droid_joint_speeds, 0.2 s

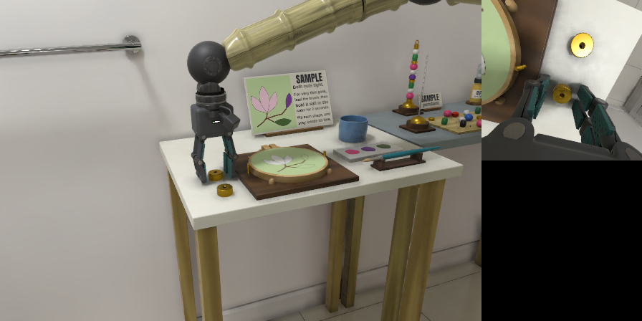R joints 100 27 66 89 100 71 -96, 817 -66 22, 1 0 -100, 44 90 0, 52. Torso joints 591. Base. Camera 234 450 351, 65 -66 -37, -72 -69 -3

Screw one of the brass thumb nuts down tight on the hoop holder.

[0.00, -0.01, 0.00, 0.00, 0.01, 0.01, 0.00, 0.81, 0.000, 0.000, 0.000, 0.00]
